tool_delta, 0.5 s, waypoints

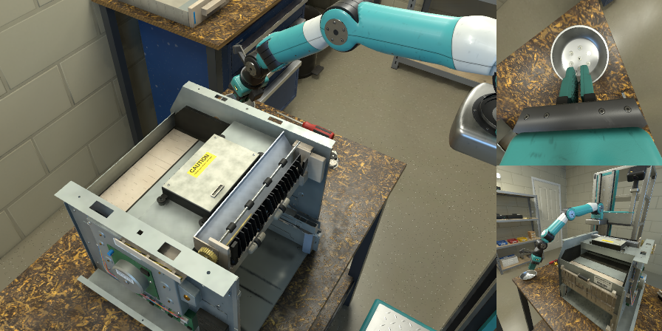R -19 861 1075, -28 88 38, 80 0 59, 9. Camera 941, 0 73 68, 100 0 0

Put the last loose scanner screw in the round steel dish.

R480497538500500500492
